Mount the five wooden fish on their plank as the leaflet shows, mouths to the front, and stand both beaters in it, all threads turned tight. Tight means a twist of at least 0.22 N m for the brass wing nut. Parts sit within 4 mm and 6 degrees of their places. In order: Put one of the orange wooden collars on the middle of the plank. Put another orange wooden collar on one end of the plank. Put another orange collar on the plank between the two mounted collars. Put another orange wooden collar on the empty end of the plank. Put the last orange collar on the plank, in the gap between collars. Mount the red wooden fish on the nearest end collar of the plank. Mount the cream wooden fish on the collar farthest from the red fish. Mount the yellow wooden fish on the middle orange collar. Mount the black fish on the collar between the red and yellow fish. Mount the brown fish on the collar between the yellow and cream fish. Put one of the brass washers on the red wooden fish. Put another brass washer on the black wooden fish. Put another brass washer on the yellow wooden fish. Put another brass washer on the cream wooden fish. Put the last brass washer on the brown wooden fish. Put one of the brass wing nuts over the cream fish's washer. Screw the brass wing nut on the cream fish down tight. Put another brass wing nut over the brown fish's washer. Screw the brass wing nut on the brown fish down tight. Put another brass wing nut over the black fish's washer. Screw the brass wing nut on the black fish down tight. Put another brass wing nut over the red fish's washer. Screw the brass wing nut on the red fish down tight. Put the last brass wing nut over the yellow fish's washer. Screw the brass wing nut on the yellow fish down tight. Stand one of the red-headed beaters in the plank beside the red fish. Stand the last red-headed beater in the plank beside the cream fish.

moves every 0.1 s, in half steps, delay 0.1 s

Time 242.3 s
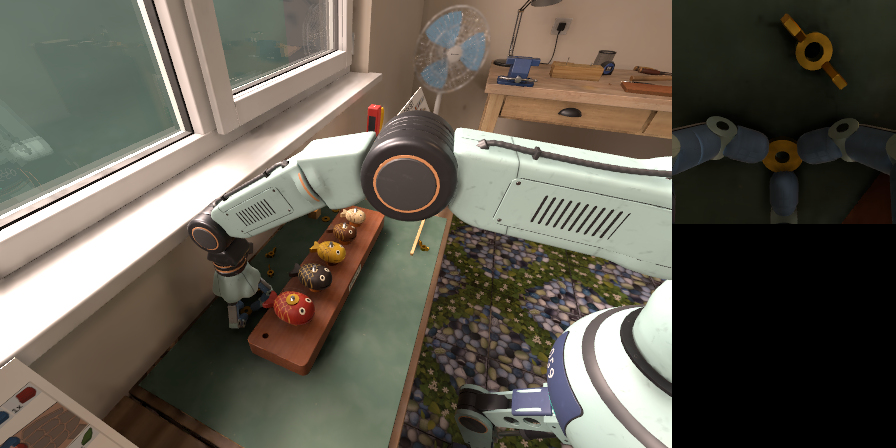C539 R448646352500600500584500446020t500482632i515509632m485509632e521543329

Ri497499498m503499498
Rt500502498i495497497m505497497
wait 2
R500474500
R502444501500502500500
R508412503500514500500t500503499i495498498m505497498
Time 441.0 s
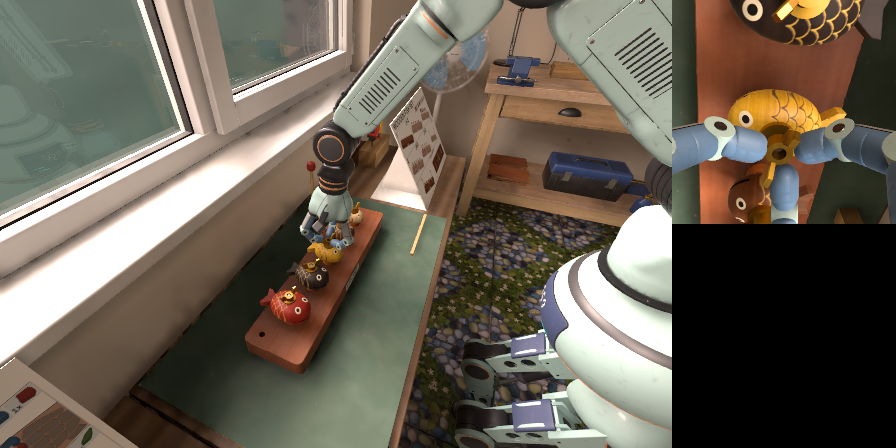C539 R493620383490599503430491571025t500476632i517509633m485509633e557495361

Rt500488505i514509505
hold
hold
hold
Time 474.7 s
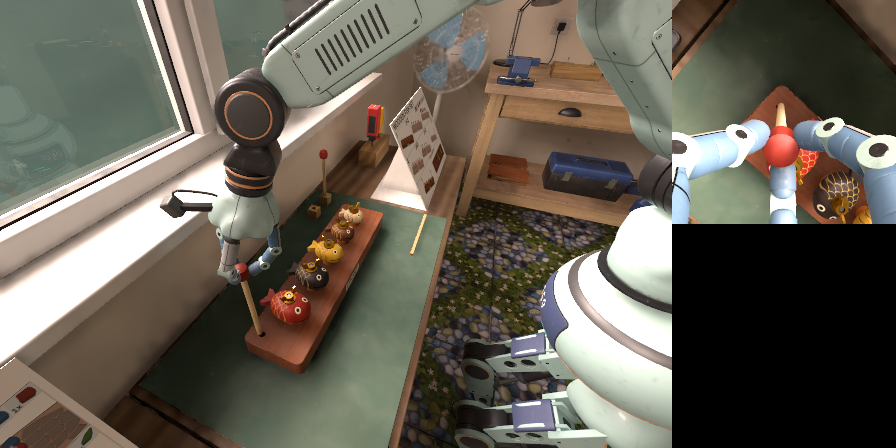C539 R461589332474596493517512598020t500481646i514508646m483509646e556491339

hold
R500500500
hold
R505504503
R509508504
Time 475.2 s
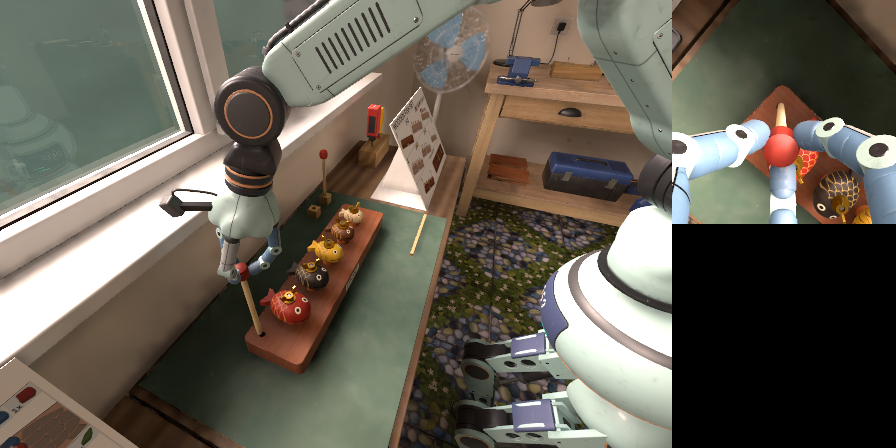C539 R461589332474596493517512598020t500481646i514508646m483509646e556491339

R506506502
R503502499
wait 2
R498502499
R498502496
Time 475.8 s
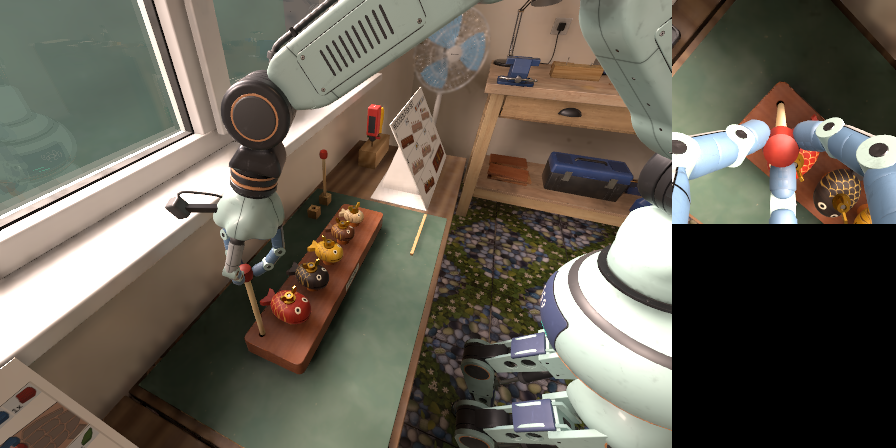C539 R462589333474596493517512598020t500481646i514508646m483509646e556491339

R498504496
R498504499
R500504500
R500504500
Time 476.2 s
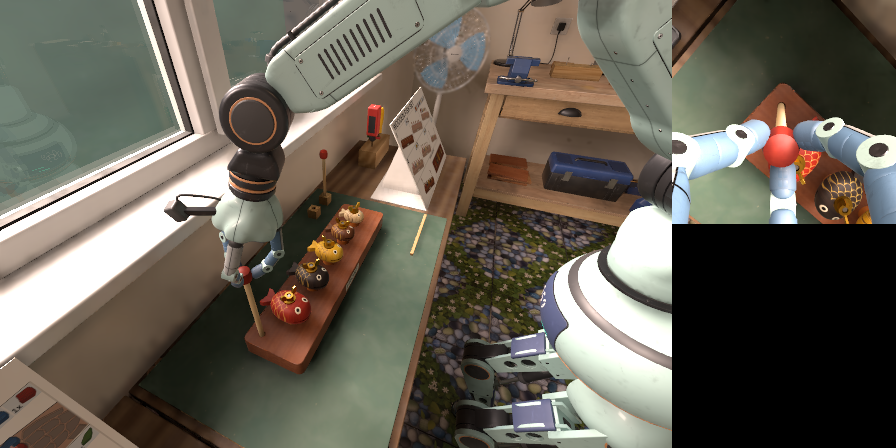C539 R462590332474596493517512598020t500481646i514508646m483509646e556491339

R500504500
hold
hold
hold
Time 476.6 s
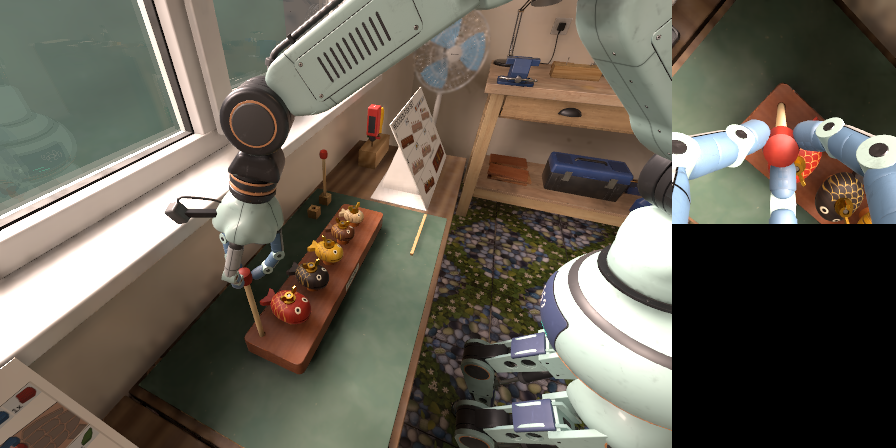C539 R462591332474596493517512598020t500481646i514508646m483509646e555492339

R500502500
R500506500
R500512500
R502518501
R501522503
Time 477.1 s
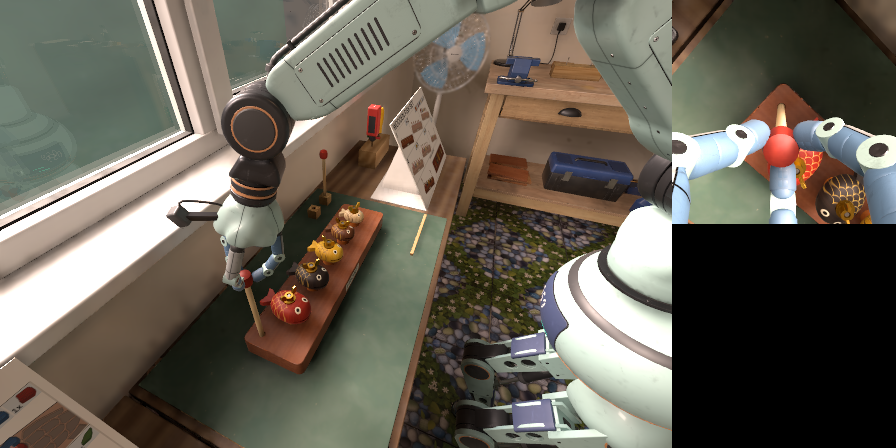C539 R462594332474596493517512598020t500481646i514508646m483509646e555492339

R501520503
R502518501
R502514501t500508497i492494496m509495496
Rt500503499i497498499m503498499
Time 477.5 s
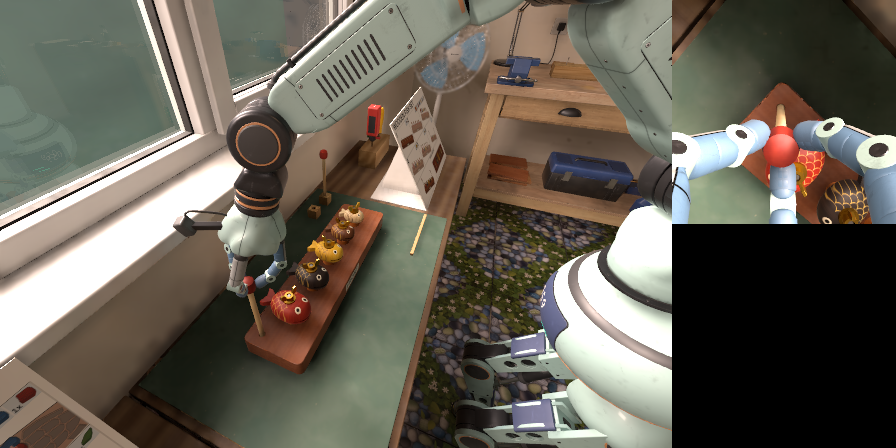C539 R462597333474596493517512598020t500481646i514508646m483509646e553494339

Rt500499500i501501500m499500500
Rt500497500i503502500m497501500
Rt500495500i504502500m496502500
Rt500494500i508505500m495504500
Rt500496500i506504500m496503500
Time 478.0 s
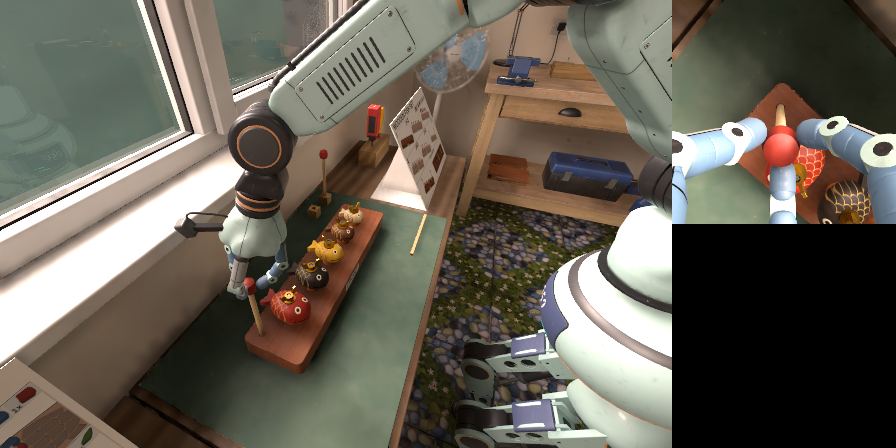C539 R462598333474596493517512598027t500477646i517510647m480510646e553494340

Rm498502500
hold
hold
hold
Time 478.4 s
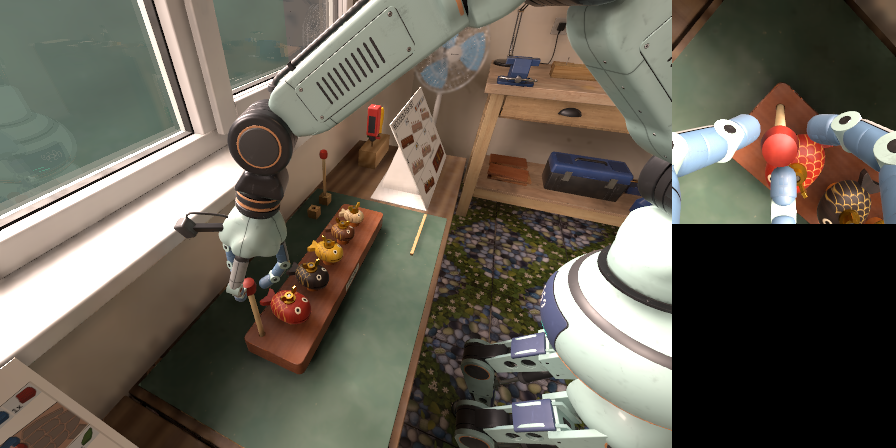C539 R462598333474596493517512598036t500474646i522513647m478513646e553494340

hold
hold
R508474506m499501500
R518446517t500498500i502501500m498501500
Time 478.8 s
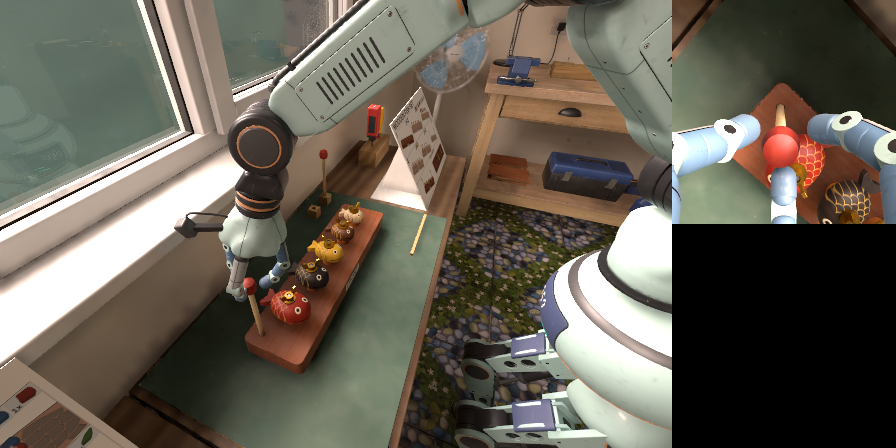C539 R462597333474596493517512598036t500474646i522513647m478513646e555492340

R527434547498504499500
R531438579498510499500
R534454600499516497500
R532470613499520497500
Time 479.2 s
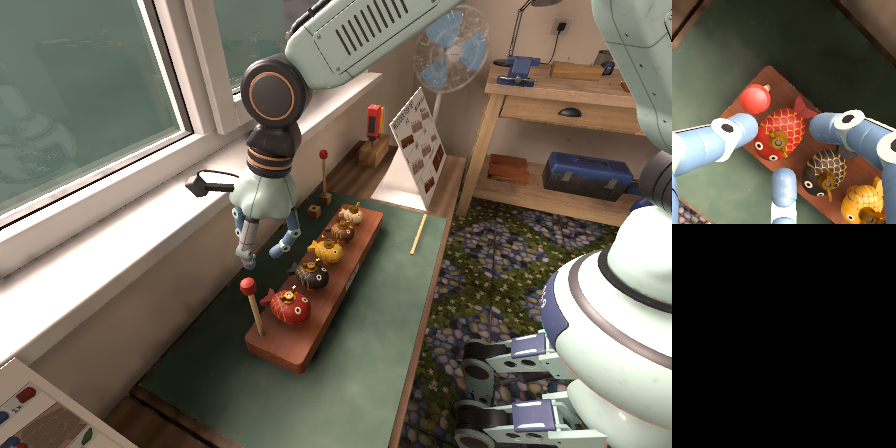C539 R468584345474596493522512597040t500472646i524514647m476514646e563484345

R529484618499522497500
R527490622499524497500
R526498619499524497500
R525502618501522498500
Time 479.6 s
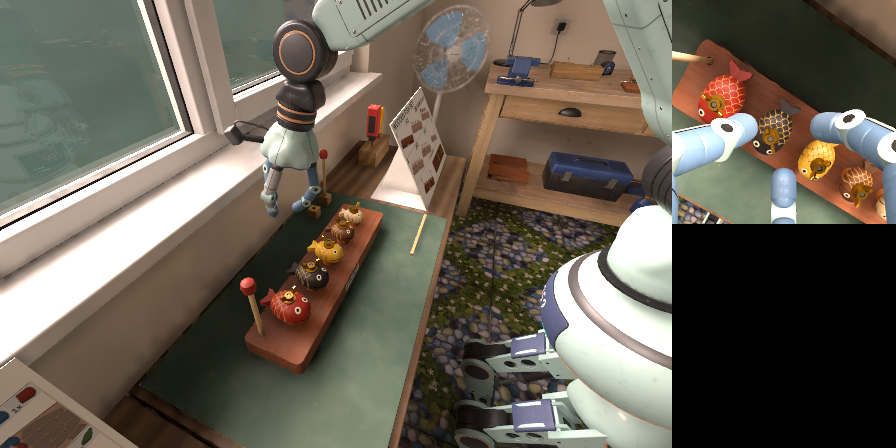C539 R475580372475597497538513592040t500472646i524514647m476514646e567483354

R524504619501522498500
R524506622500524500500
R524508619500524500500
R524510622500524500500
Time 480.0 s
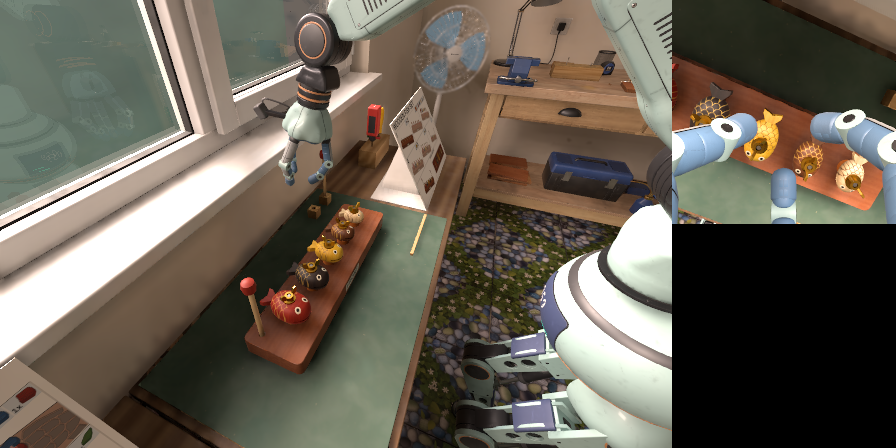C539 R480581398475597500553513583040t500472646i524514647m476514646e567486364

R522512618502524501500
R522514618503524499500
R524516619500524500500
R522518621500524500500
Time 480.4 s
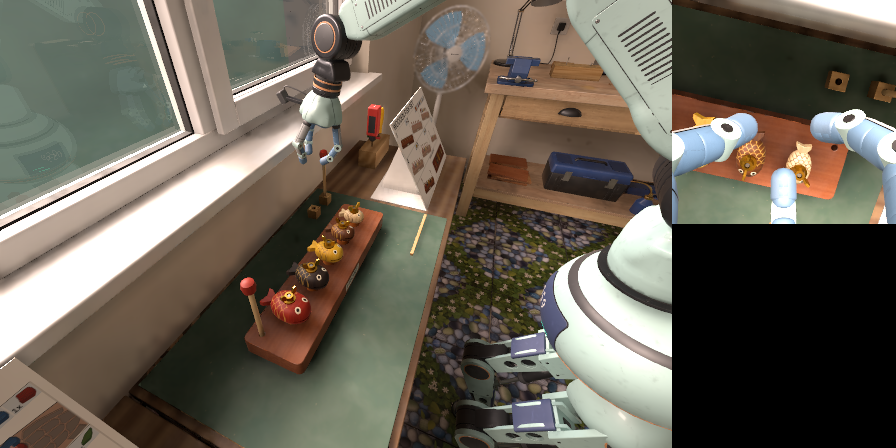C539 R485584425476597505568513572040t500472646i524514647m476514646e566493376

R521520620502522501500
R519522616502522501500
R513522593502518501500
R509522566502512501500
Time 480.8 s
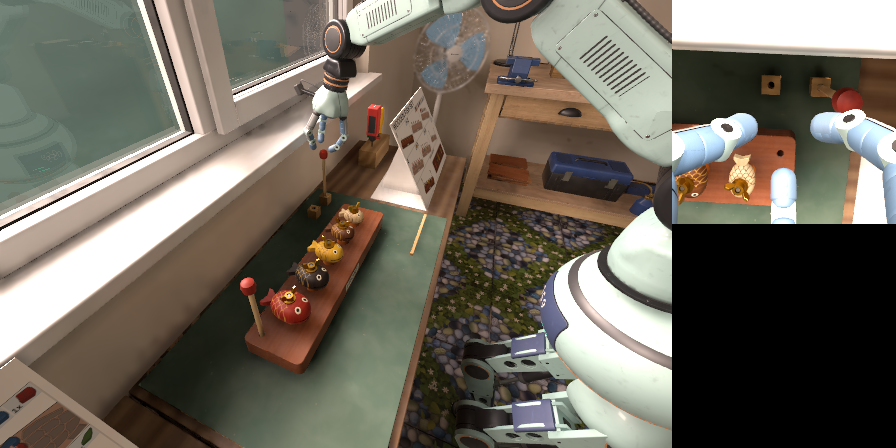C539 R490588450477597508579514560040t500472646i524514647m476514646e565505389

R504514534502506501500
hold
hold
R498498499502500501500
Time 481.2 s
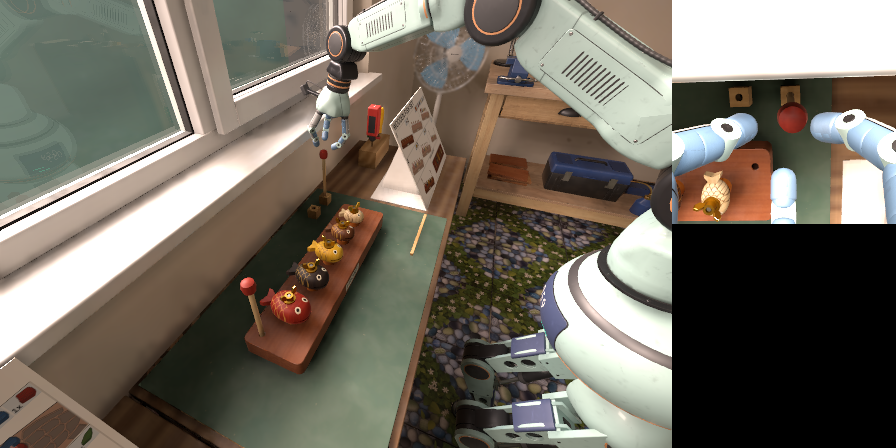C539 R491591457476597509581514557040t500472646i524514647m476514646e565508391

hold
R499504502
R497518508
R496534514t500504500i496497500m504498500
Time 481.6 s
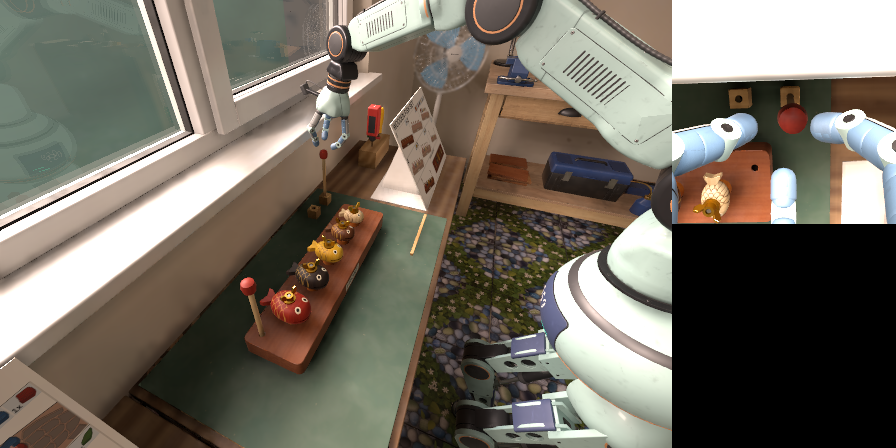C539 R490591457476597510581514557040t500472646i524514647m476514646e564510392

R494544513
R492542509t500504500i496498500
R493524503t500504500i495498500m504498500
Rt500504500i495498500m504498500
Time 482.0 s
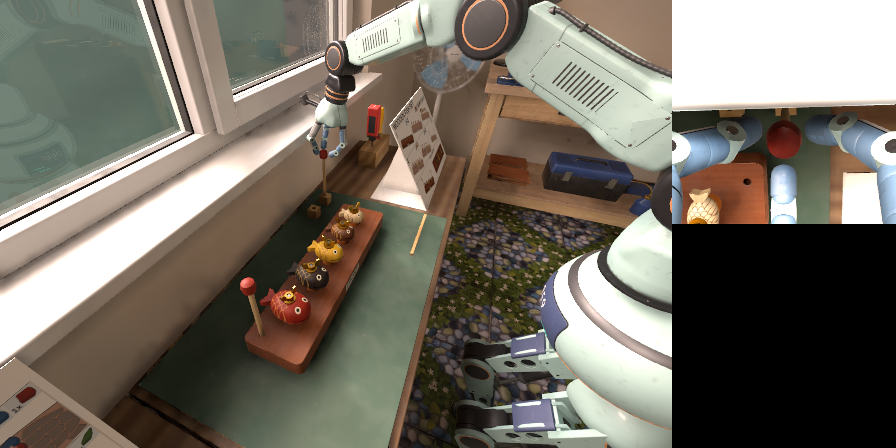C539 R489600460476597510581514557032t500476646i521512647m479512646e563516394

R500502500t500504500i496497500m504498500
Rt500504500i495497500m504498500
R500500500t500504500i495497500m504498500
Rt500499500i499500499m501500500
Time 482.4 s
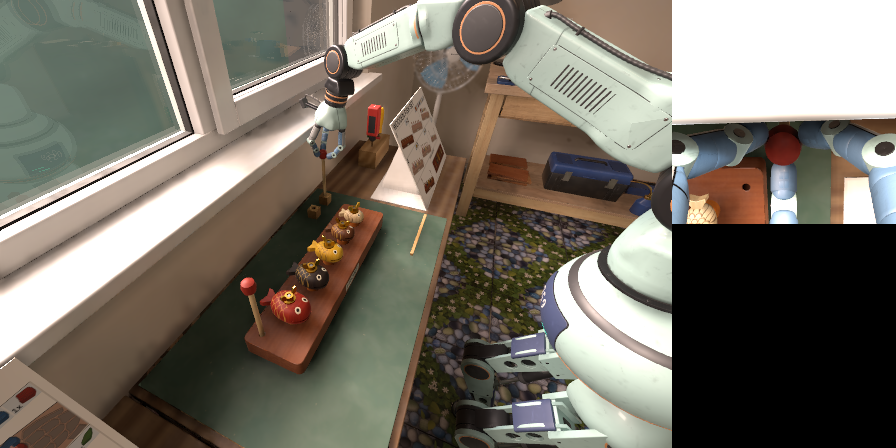C539 R489600460476597510581514557023t500480646i516509647m483510647e563515394

Rt500503498i494497496m505497497
Rt500508496i489494493m511494494
Rt500511495i486492492m514492492
Ri487492494
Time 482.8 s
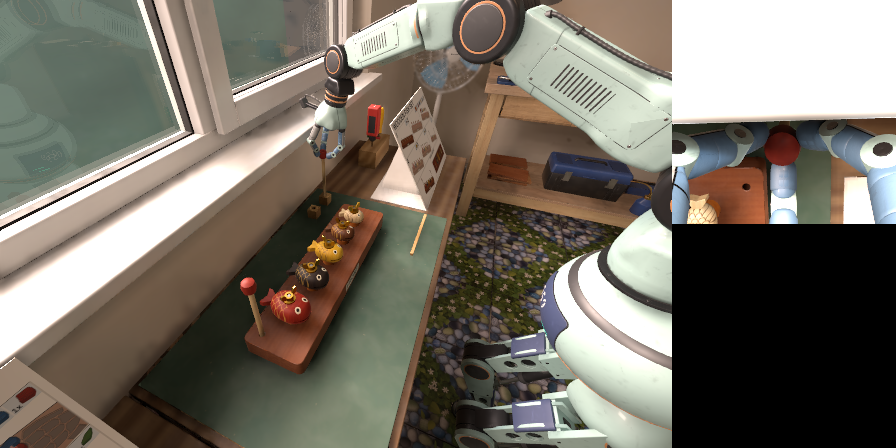C539 R489600460476597510581514557020t500481646i515509646m484509646e563515394

Ri488492494m513493494
Rm512493494
hold
hold
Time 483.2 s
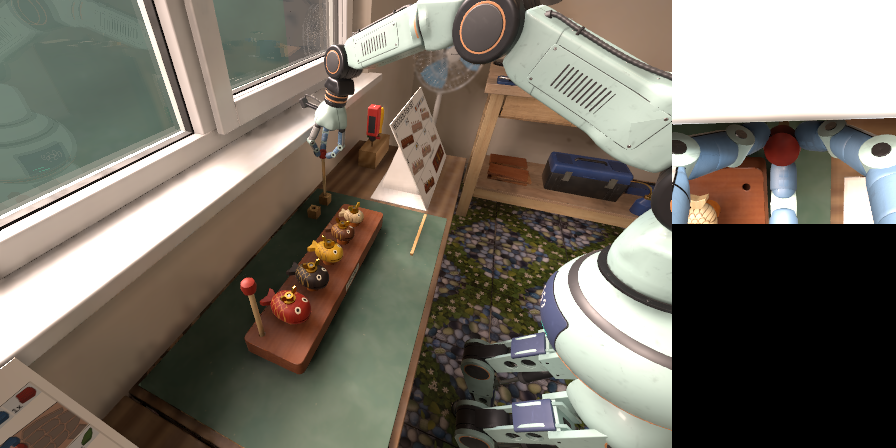C539 R489600460476597510581514557020t500481646i515508646m484509646e563515394

R500478500
R500456500
R502446497
R508446488
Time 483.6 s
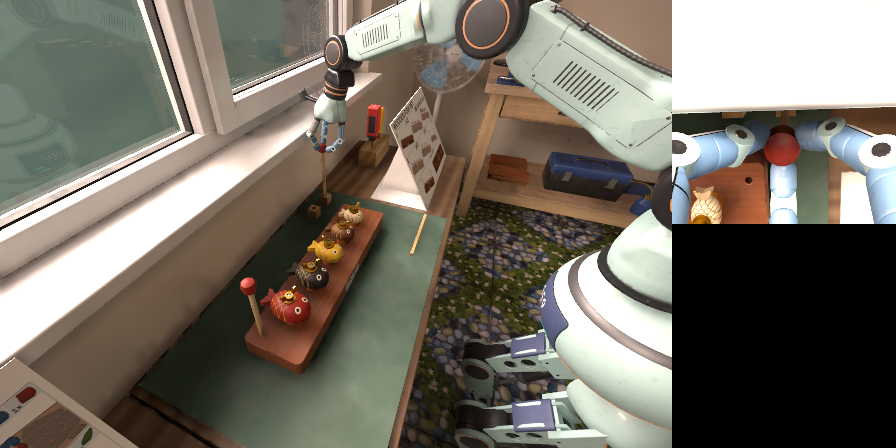C539 R489592459476597510581514557020t500481646i515508646m484509646e564512393

R530450462
R553456432
R569468411
R571482408
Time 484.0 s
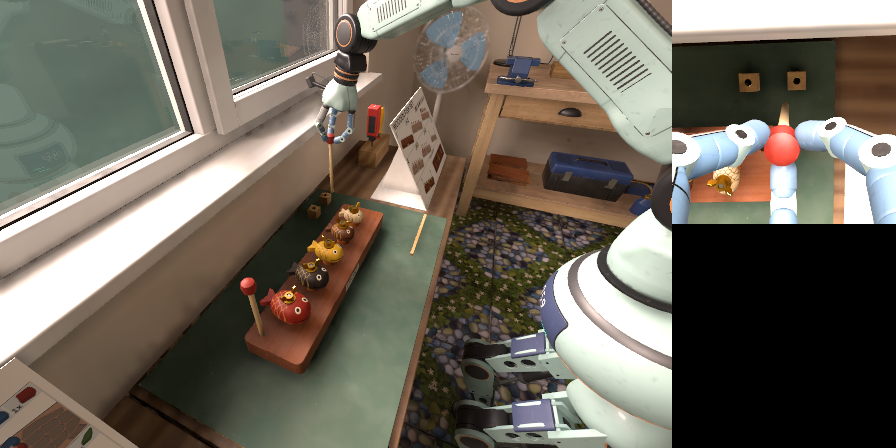C539 R499583446475596511581514557020t500481646i515508646m484509646e572493382

R558500428
R538512453
R517510478498500499500
hold
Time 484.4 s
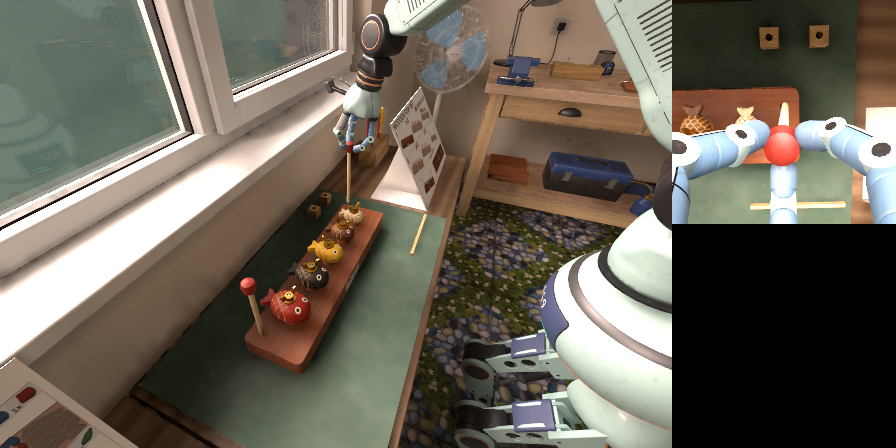C539 R508584435475596510581515557020t500481646i515508646m484509646e578483375

hold
hold
R502510501
R503518499
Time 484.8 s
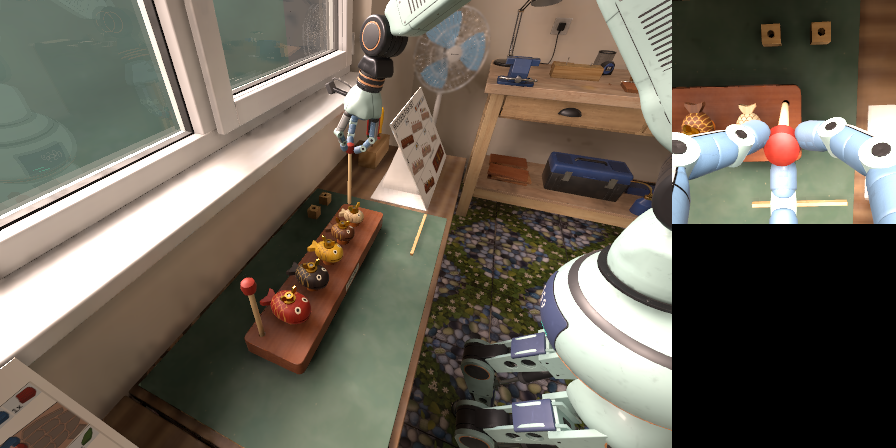C539 R508585435476596510581515557020t500481646i515508646m484509646e578483375

R503520499
R501518498
R500510500
hold
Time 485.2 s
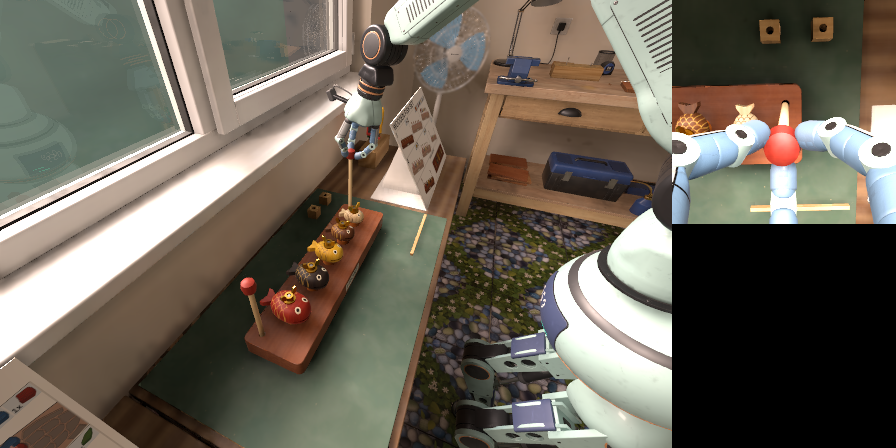C539 R508588435476597510581515557020t500481646i515508646m484509646e577484376

R500500500
Ri489492494
hold
R500504500
R499508502
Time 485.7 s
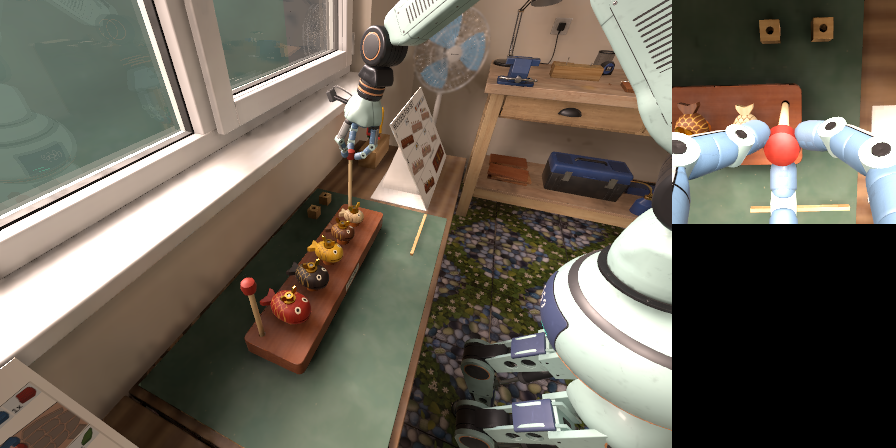C539 R508589435476596510581515557020t500481646i515508646m484509646e577485376

R499510502
R500510500
R501508498
hold
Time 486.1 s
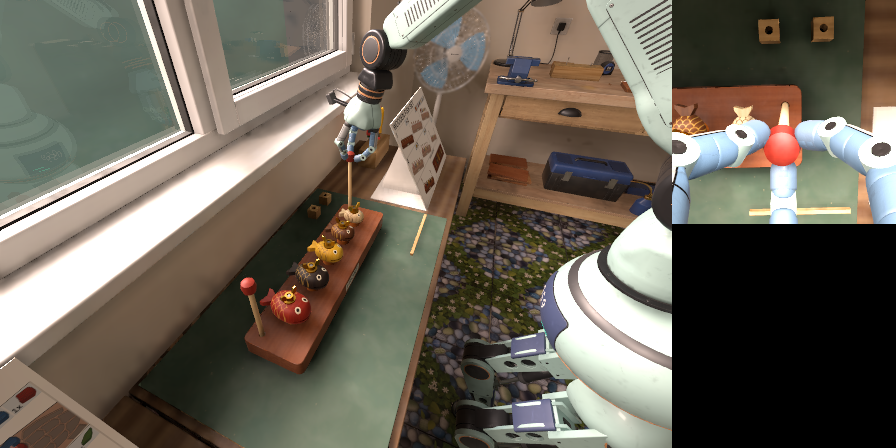C539 R508591435476597510581515557020t500481646i515508646m484509646e576485376

hold
hold
R500502500
R500506500
R500512500
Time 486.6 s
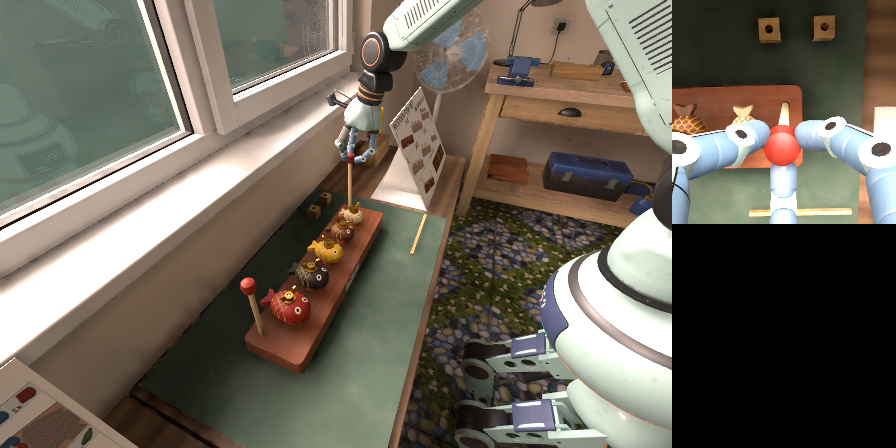C539 R508592435476596510581515557020t500481646i515508646m484509646e576486376

R500518500
R502520501
R502520501
R503518499
